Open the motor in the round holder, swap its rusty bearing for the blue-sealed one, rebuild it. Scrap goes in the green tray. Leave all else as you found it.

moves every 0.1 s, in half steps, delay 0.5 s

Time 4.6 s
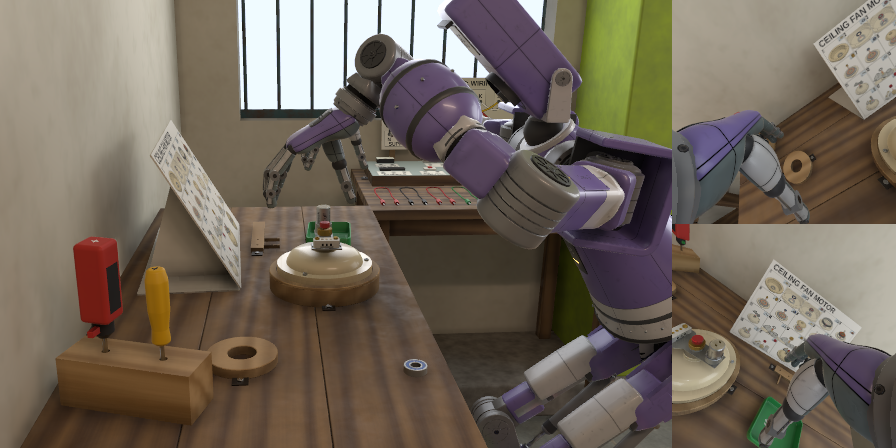C516 R500573608500600500400500491096t515488623i521606624m504606625r487607622e550557674 L491563503500600500600500509096t515512623i521394624m504394625r487393622e558550454

hold
R500496500 L500496500
R500486500e497496498 L500486500e492502504
R502474501e496490495 L502472501e488498509
R502464501e498478493 L502462501e490488510
R500454500e498466493 L500454500e493476510
R501444498e495462491 L501446498499500502500e490470513
R501442498e495460491 L500444500e492468514
R500448500500500503500e499460494 L500448500e493464512
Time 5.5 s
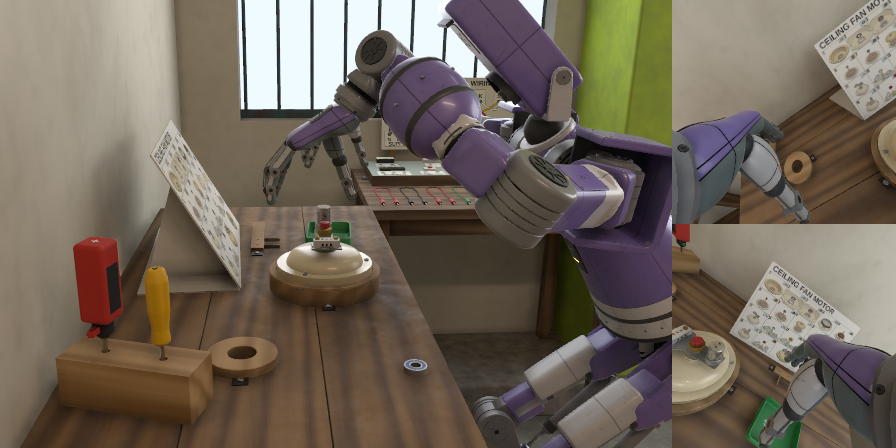C516 R500570608500600500400500491096t515488623i521606624m504606625r487607622e549556673 L491560503500600500600500509096t515512623i521394624m504394625r487393622e557550455

R500456500e501464496 L500456500e495468509
R500456500e501464496 L500456500e497468508
R500460500e502462497 L500460500e500468507
R500454500e502458497 L500454500e498462509
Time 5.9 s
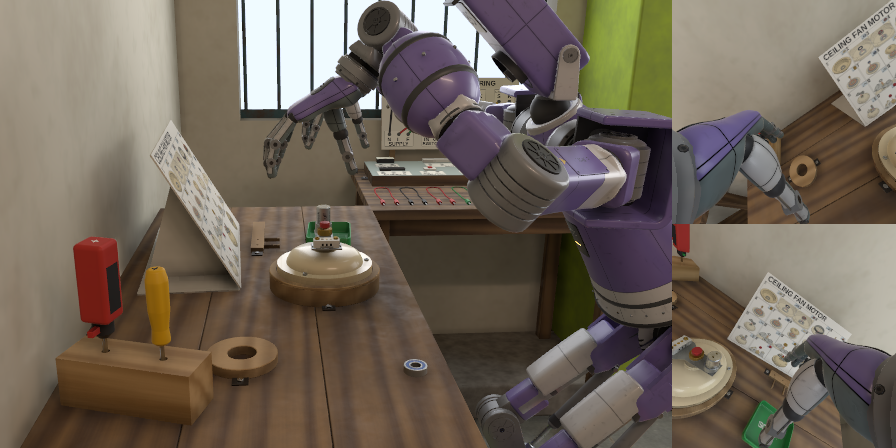C516 R500558608500600500400500491096t515488623i521606624m504606625r487607622e549548671 L491549503499600500600501509096t515512623i521394624m504394625r487393622e555544458

R500454500e502458497 L500454500e498462509
R500452500e502456497 L500452500e498462509
R500464500e504464498 L500462500e501468506
R500466500e504466498 L500464500e501470506
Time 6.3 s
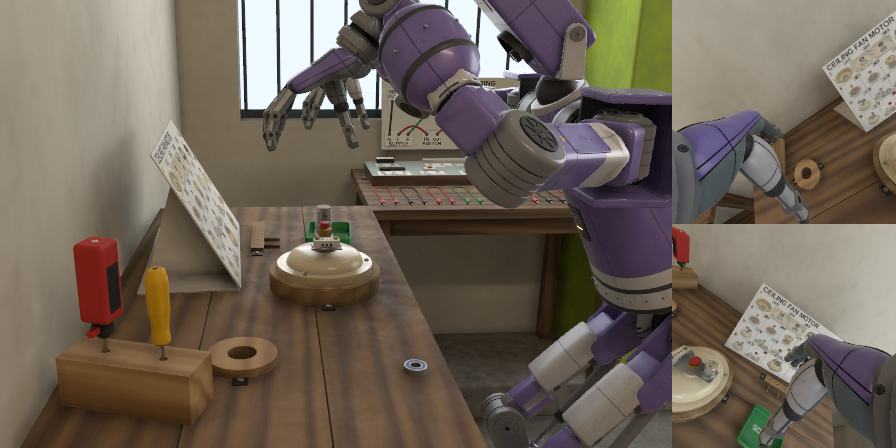C516 R500548608499600500400499491096t515488623i521606624m504606625r487607622e549540670 L491538503499600500600501509096t515512623i521394624m504394625r487393622e554537460

R500466500e504466498 L500466500e502470507
R500460500e505460496 L500460500e501466508
R500454500e507454498 L500454500e503462510
R500458500e507456498 L500460500e501466511
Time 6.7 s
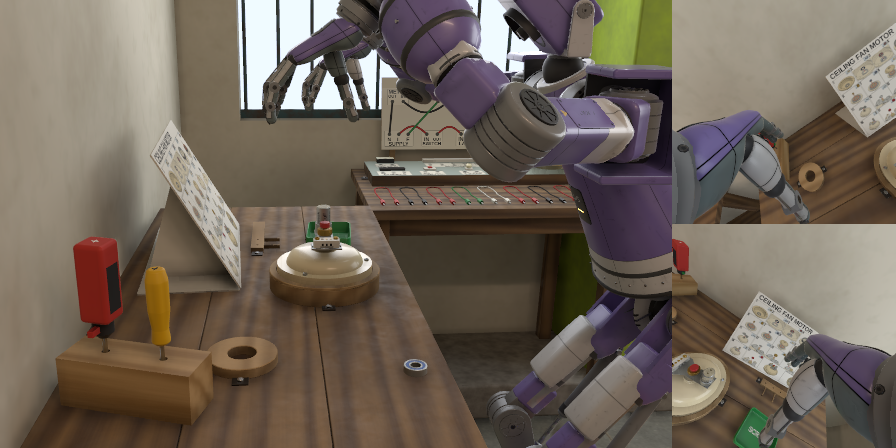C516 R500540608499600500400499491096t515488623i521606624m504606625r487607622e549532670 L491530503499600500600501509096t515512623i521394624m504394625r487393622e554529461

R498470499e508464499 L499472502e503474510
R497484500500500497500e510472500 L497484500e505484509
R497496500 L497496500501500498500e501496508
Le498504506
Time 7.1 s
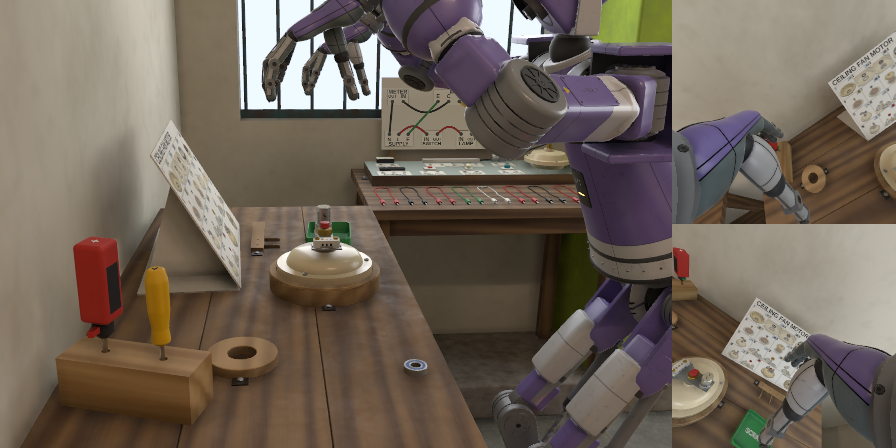C516 R500530608499600500400499491096t515488623i521606624m504606625r487607622e550524669 L491520503499600500600501509096t515512623i521394624m504394625r487393622e554522463

L500506500
hold
hold
hold
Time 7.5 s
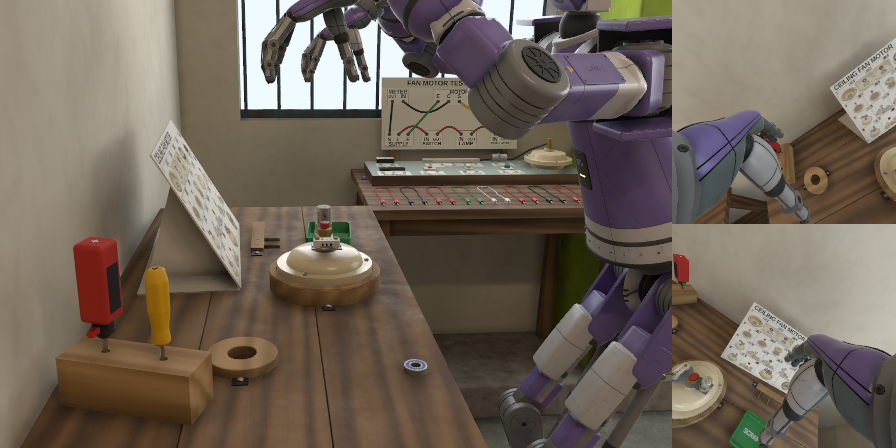C516 R500527608500600500400500491096t515488623i521606624m504606625r487607622e552518669 L491517503499600500600501509096t515512623i521394624m504394625r487393622e555518465

B501496500
B502489499
B503481499
L498498506 B504474498
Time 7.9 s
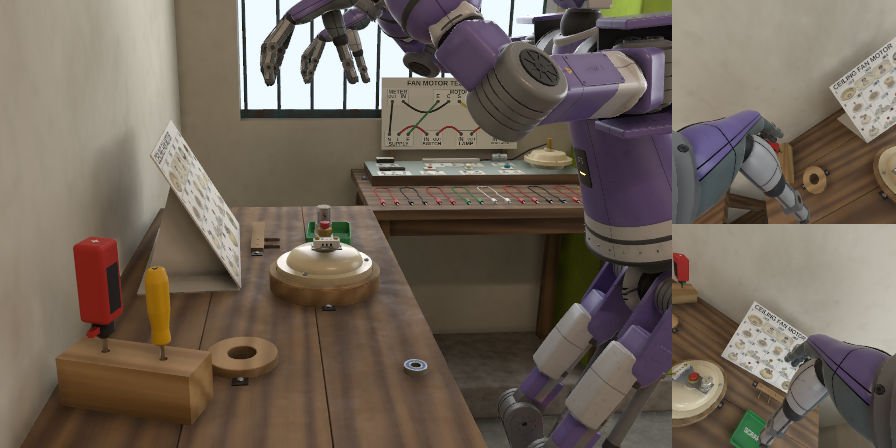C516 R500528608500600500400500491096t515488623i521606624m504606625r487607622e552518669 L491518503500600500600500509096t515512623i521394624m504394625r487393622e555519465

B505469498
B505468498
B504470498
B504475499
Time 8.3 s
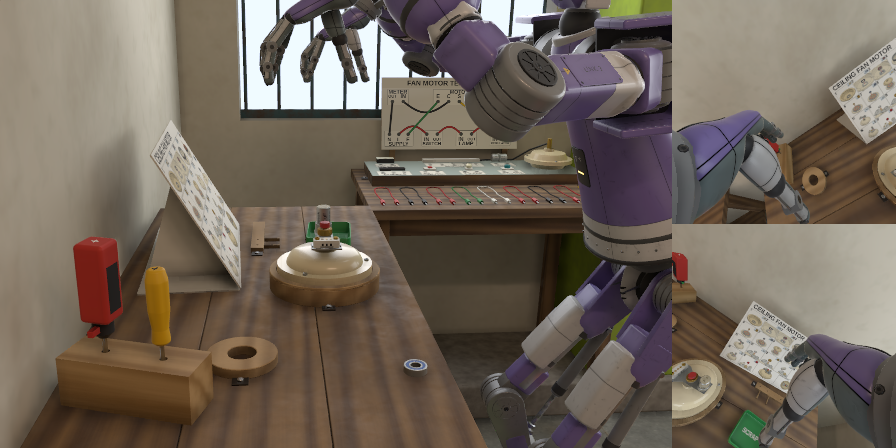C516 R499528612500600500400500492096t515488623i521606624m504606625r487607622e551518673 L490518507500600501600500509096t515512623i521394624m504394625r487393622e554519469

B503481499
B502489499
hold
hold
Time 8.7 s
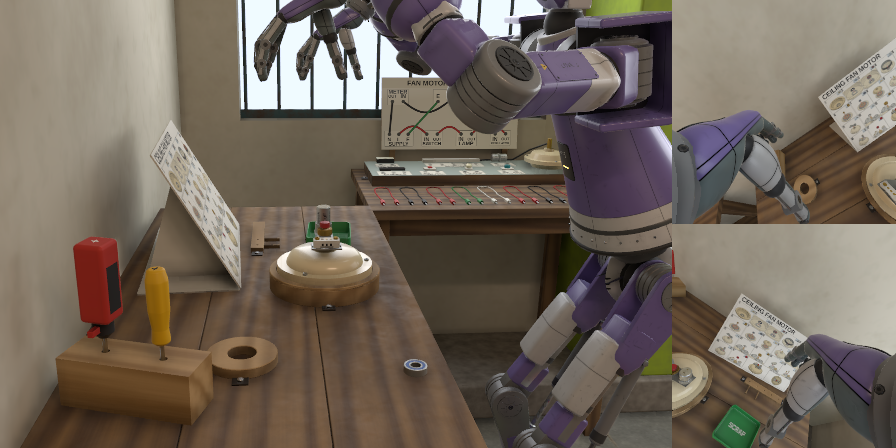C516 R496528626500600500400500492096t515488623i521606624m504606625r487607622e549518686 L486518521500600500600500508096t515512623i521394624m504394625r487393622e550519482

hold
hold
hold
hold
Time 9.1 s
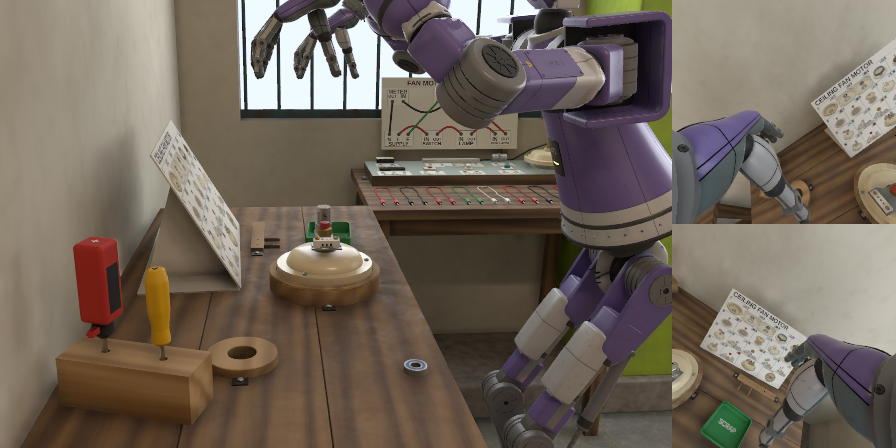C516 R495528632500600500400500492096t515488623i521606624m504606625r487607622e548518692 L485518527500600500600500508096t515512623i521394624m504394625r487393622e548519488

hold
hold
R500500500 L500500500m500501500
Li498500500m500515500r500508501
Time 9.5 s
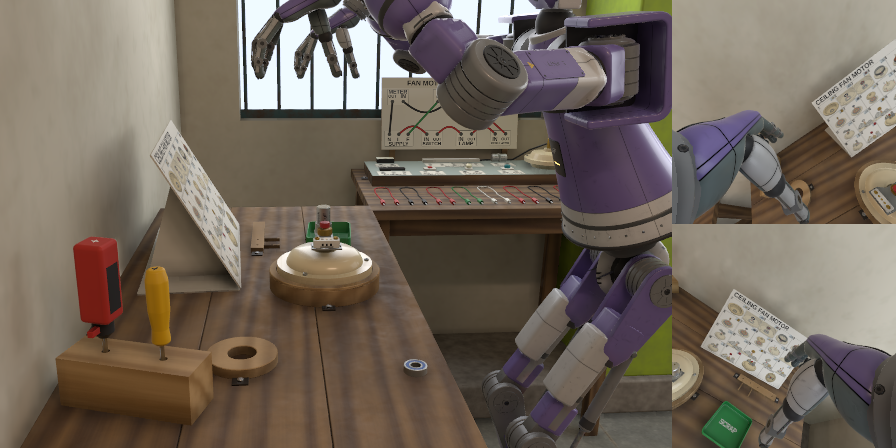C516 R495528631500600500400500492096t515488623i521606624m504606625r487607622e548518691 L485518526500600500600500508096t515512623i521394624m504394625r487393622e548519487

Li496500500m500547485r500538496
Li495500500m501556465r502563471
Lm502543453r502555450
Li498500500m502519463r503529453
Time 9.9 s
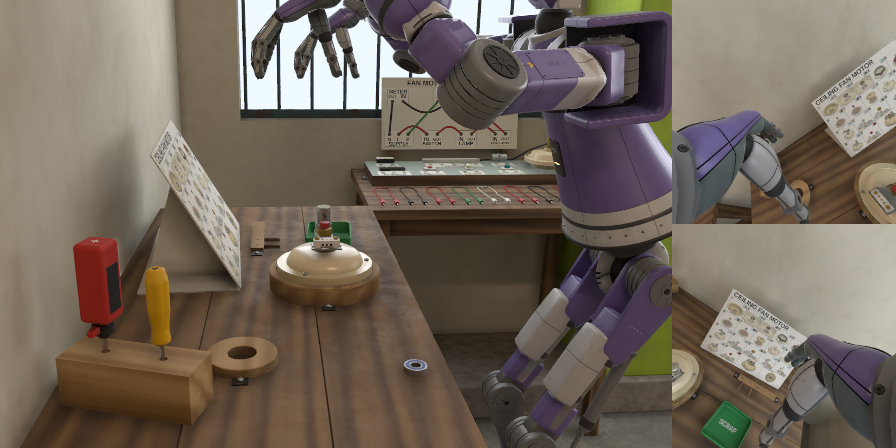C516 R495528631500600500400500492096t515488623i521606624m504606625r487607622e548518691 L485518526500600500600500508096t515512623i521394624m504394625r487393622e548519487

Lr501506471
hold
Lr500499495
hold
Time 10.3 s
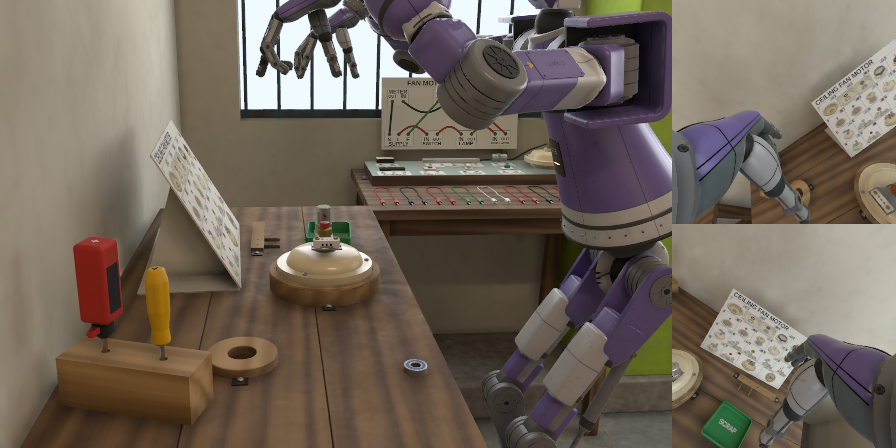C516 R495528631500600500400500492096t515488623i521606624m504606625r487607622e548518691 L485518526500600500600500508074t515512623i516395624m505451593r489454596e548519487

Ri501500500r500492501
Ri502500500m501500500r500462496
Rm502500500r502437471
Ri502500500m502500500r502445450
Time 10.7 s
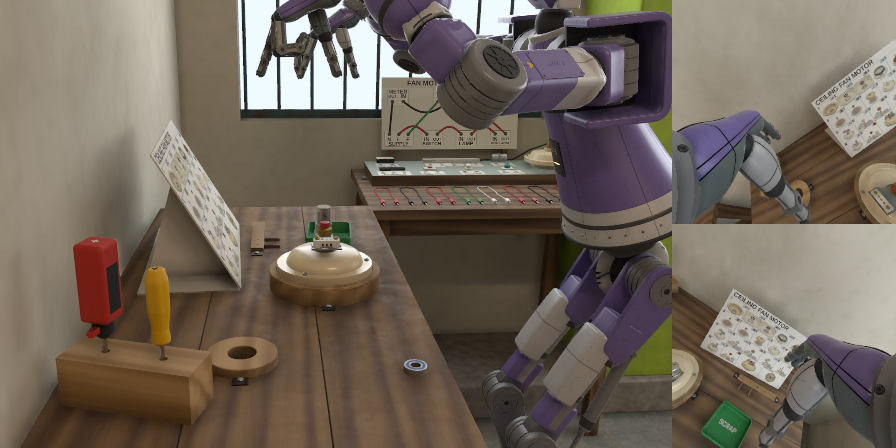C516 R495528631500600500400500492096t515488623i521606624m504606625r487607622e548518691 L485518526500600500600500508072t515512623i516395624m506457575r490460566e548519487

Rr503471453
Rr501494471
Rr500500490
Rr500501495
R500512493493500500500t500505501i500492501m500494500 L502512507500502500500t500495501i500505501e505500494
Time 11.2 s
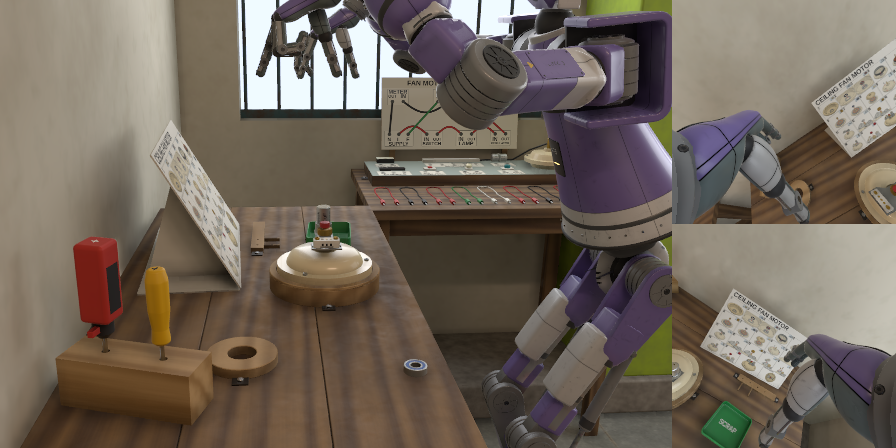C516 R495528631500600500400500492096t515488623i523605624m506606625r489545596e548518691 L485518526500600500600500508072t515512623i516395624m506457575r490459566e548519487

R499534479480502500500t500511501i500486501m500489500 L506532522500506500500t500489501i500511501e515502484
R499554469468502498500t500511501i500486501m500488500 L509552535499508502500t500488501i500511501e519504479
R498560466463502499500t500513500i500489500m500488500 L509562540500510503500t500487500i500513500e516516482
R500562464463502499500t500512500i500489500m500488500 L511568541502512501500t500487500i500513500
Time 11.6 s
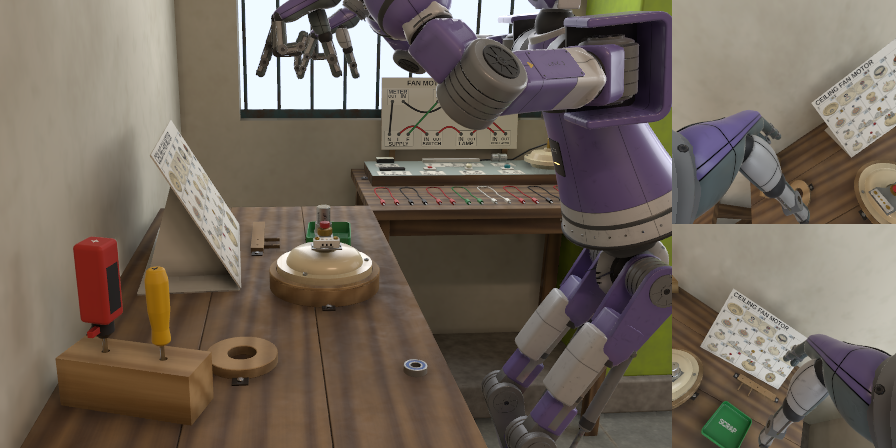C516 R495528631500600500400500492096t515488623i524605624m506606625r490540567e548518691 L485518526500600500600500508072t515512623i516395624m506457575r490459566e548519487

R498560463463504499500t500513500i500489500m500488500 L511566544502512501500t500487500i500513500
R498562463463504499500t500513500i500489500m500488500 L511570544502512501500t500486500i500513500
R498562463462502501500t500510500i500495500m500490500 L512572547502512501500t500498500i500503500
R499564462460502499500t500503500i500496500m500495500 L512574547500512500500t500496500i500504500m500500499r500500499
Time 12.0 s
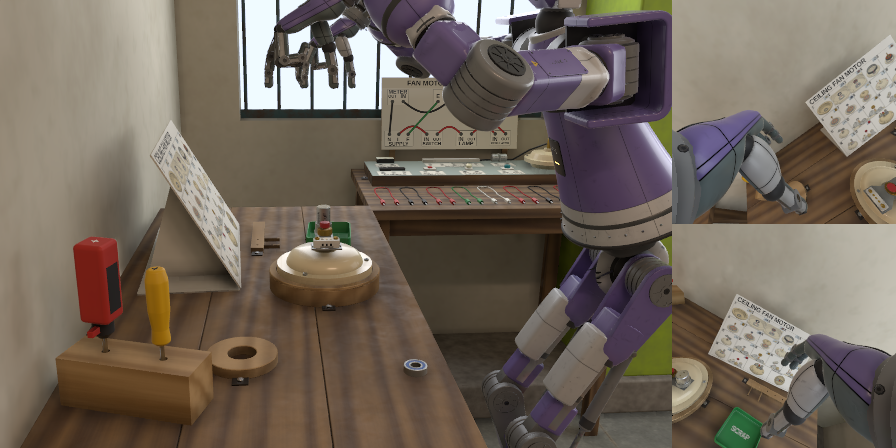C516 R495536626501599484400500493080t515498624i524591626m506595625r490541566e552525694 L486526531499600500600501504055t515501624i516406625m506457575r490459566e551521484

R498562463463502499500t500502500m500497500 L513570545499510502500t500501500r500501500
R498564463463502499500i500497500 L511572544500510503500t500497500i500505500
R499566462463504499500t500507499i500495499m500496499r500500498 L513572545500512503500t500496500i499504500r500500501
R499566462463504499500t500501500i500499500m500499500r500499500 L512570547502512501500t500495500
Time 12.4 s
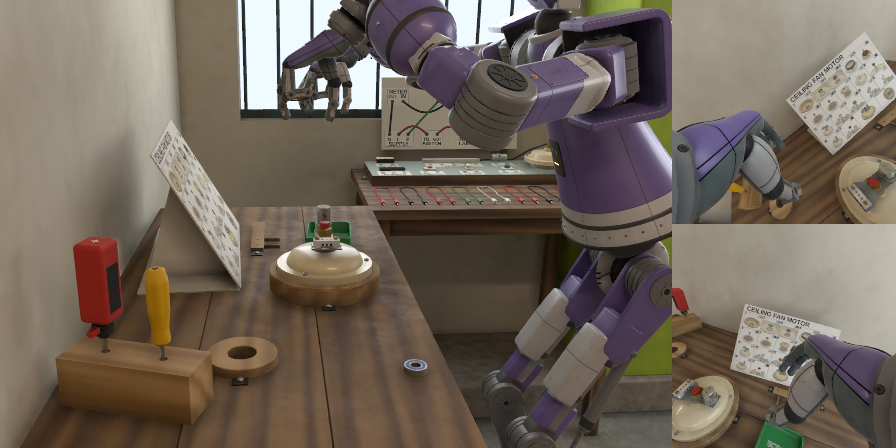C516 R494550616501589455400499496048t515515624i524577626m506579625r490541566e559533698 L489542542498600501600502494031t515485624i516423625m506457575r490459566e552529484

R499566462463502499500i500501500 L512572547502512501500t500499500i500501500
R499566462460502499500r500500501 L511572544502512501500t500494499i501507499m500500499r500500499
R498566460462504501500t500499500 L511568541500512503500t500499500i500501500m500500501r500500499
R498564460463504499500 L511562539499510502500t500496500i500504500m500499500
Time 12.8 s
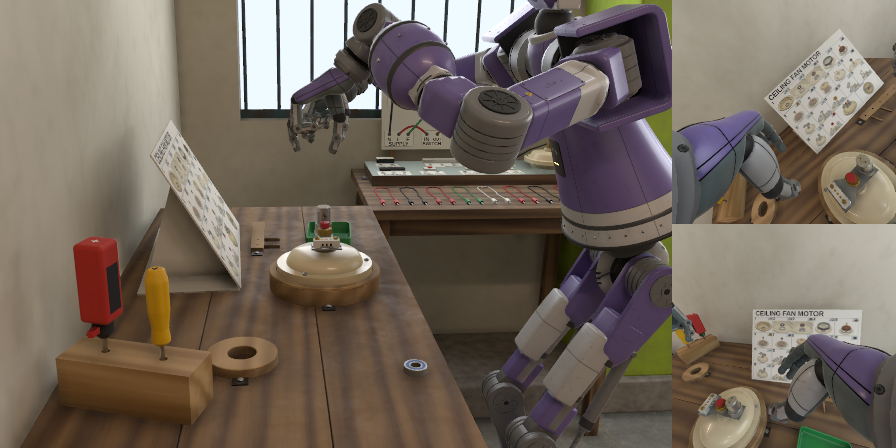C516 R494561608501577436400499497043t515517624i524575626m506576625r490541566e564542699 L491555550497600500599503487029t515485624i516425625m506457574r490460566e553537486

R498560463466502499500 L509552535499508502500t499501501i499497501m500500501
R500544474476502499500 L506538525502506501500t500501500r500500501
R501522486487502500500 Lt500501500
hold
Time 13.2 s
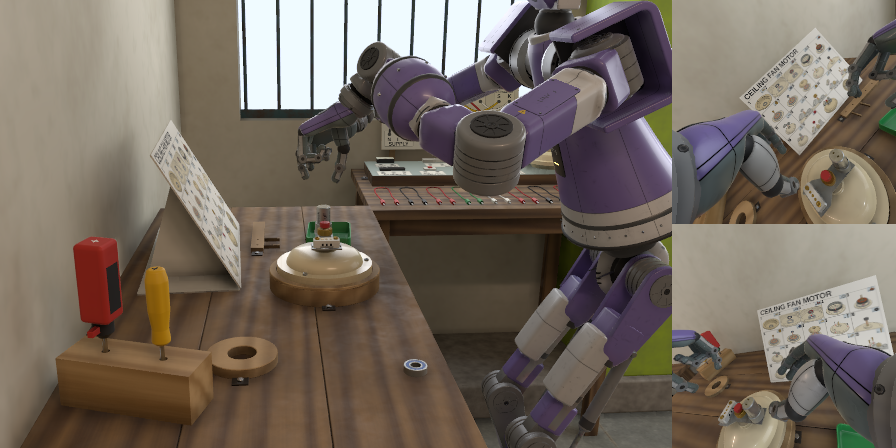C516 R494574599500556417400499499042t515518624i524575625m506575625r490540566e568553695 L493570560496600501598504478022t515480624i516429625m506457573r490460566e553546490

R500502500
L500500500
hold
hold
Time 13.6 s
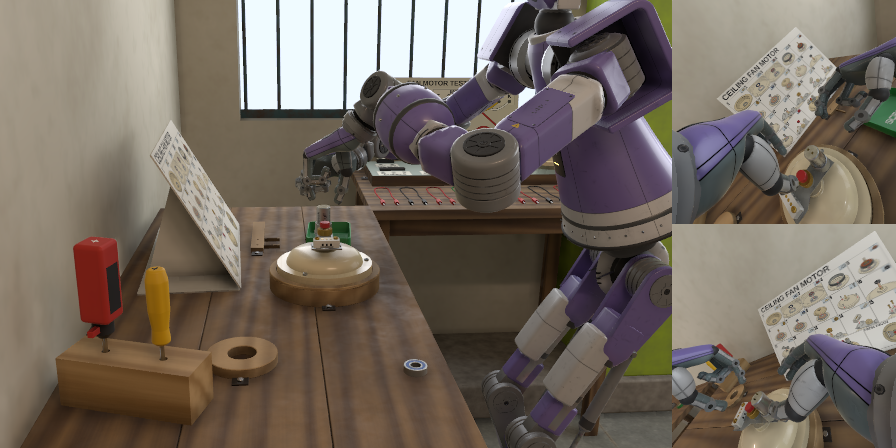C516 R494583592499538407400500501042t515518624i524575625m506575625r490540566e570562691 L495579566495600502596505473023t515480625i515428626m506457574r490460566e554550492

R499508482 L497514498500512500500
R499516462 L496530495500524500500
R499522449 L498542493500524500500
R499520452500502500500 L498542496500514500500
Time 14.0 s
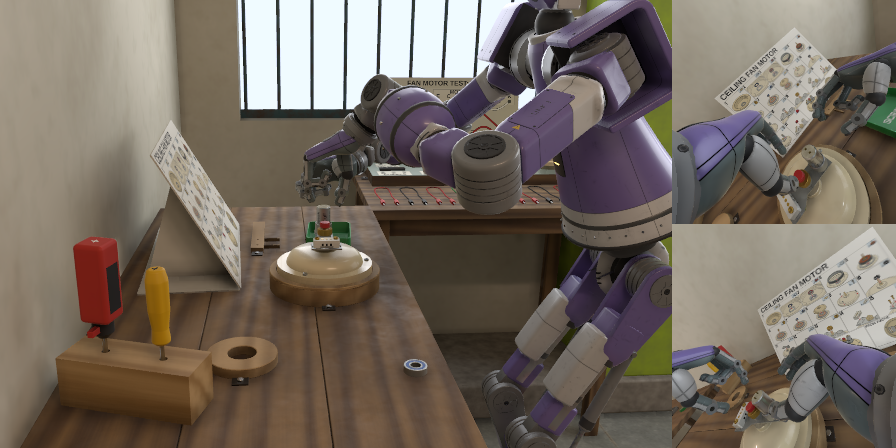C516 R494584592499537407400500501042t515518624i524575625m506575625r490540566e570562690 L495579566495600502596505473023t515480624i515427626m506457574r490460566e554550492

R501522453 L498542499500508500500
R501518460 L500536500
R500510474 L500530500
L500522500
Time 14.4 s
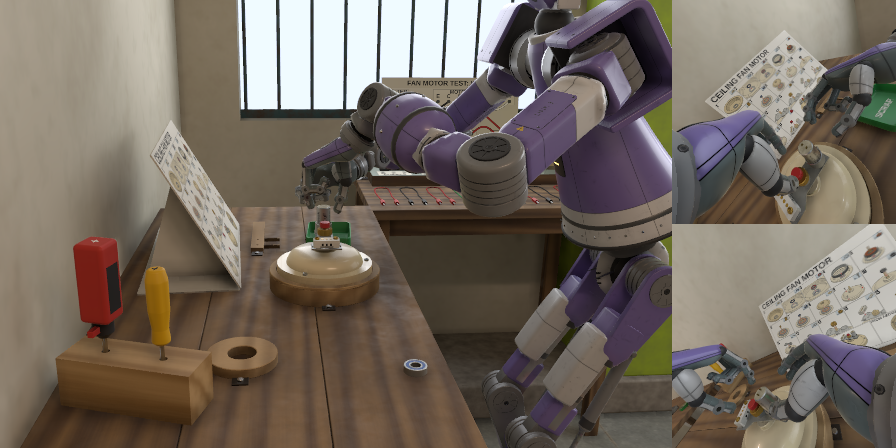C516 R493586586499537407400500501042t515518624i524575625m506575625r490540566e570568685 L494584565495600502592505462023t515480624i515427626m506457574r490460566e556551490

L500514500
hold
hold
hold
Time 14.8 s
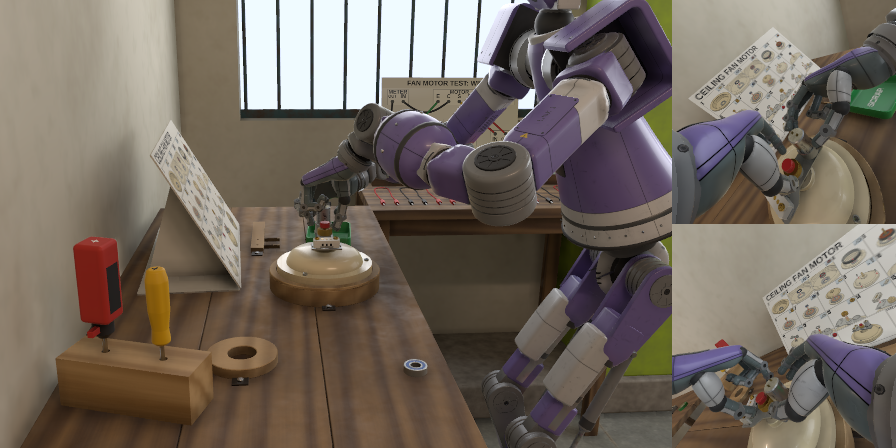C516 R493590578498537407400500502042t515518624i524575625m506575625r490540566e570575677 L494593565495600502591505458023t515480624i515427626m506457574r490460566e558554490

Rt500505500i500495500m500495500 Lt500495500i500507500
hold
Rt500505500i500495500m500495500 Lt500495500i500507500
Rt500504500i500494500m500495500 Lt500496500i501507500
Rt500504500i500495500m500495500 Lt500501500i501507500
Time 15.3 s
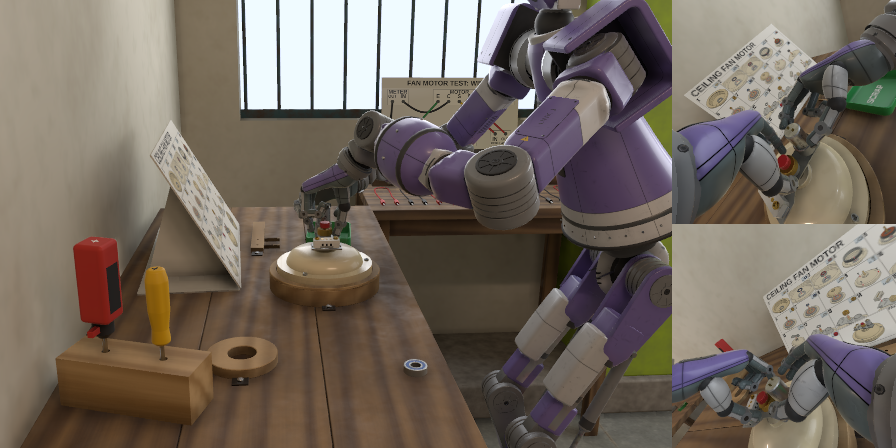C516 R493590578498537407400500502042t515518624i524575625m506575625r490540566e570575677 L494594565495600502591505458023t515480624i515427626m506457574r490460566e559555490

Ri500494500m500495500 Lt500501500i501507500
Rt500504500i500494500m500495500 Lt500496499i500505498
Rt500501500i500494500m500495500 Lt501489498i501509497m500500498r500500498
Rt500499500i500499500m500495500 Lt501483496i502513495m500500497r500500497
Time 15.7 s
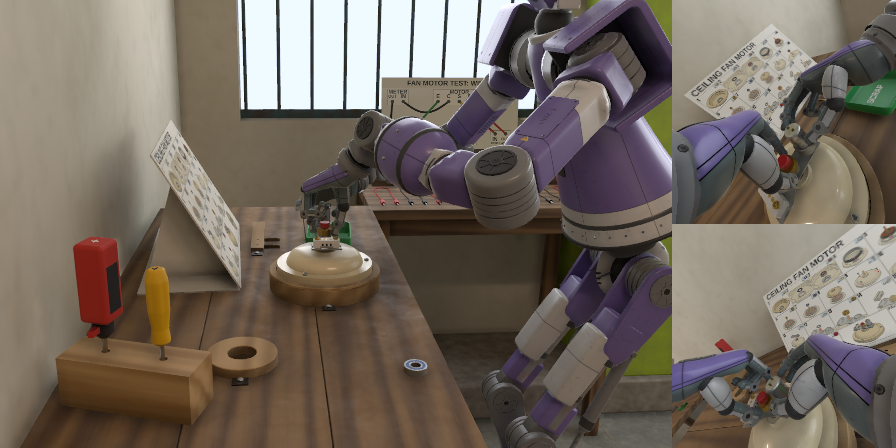C516 R494590578498537407400500502031t515523624i524569626m506569625r490540566e570575677 L494594565495600502591505458015t515475625i515435626m506457574r490460566e559555490

R501500498m500495500 Lt501483496i502514495
Rt500505499i499496499m500499499 Li502515495m500500497r500500497
Rt500511498i499493498m500498498r500500499 Lm500500497r500500497
Rt501516496i499491497m500496497r500500497 Lm500500497
